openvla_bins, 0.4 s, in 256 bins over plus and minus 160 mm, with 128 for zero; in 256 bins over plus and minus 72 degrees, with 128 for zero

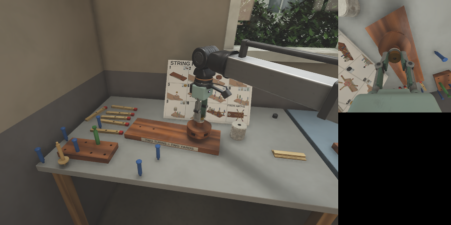R 123 12 729, 0 87 49, -62 38 -69, 31. Base. Camera 494, 0 -87 -49

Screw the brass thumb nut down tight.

128 128 128 128 127 127 122 128 128 128
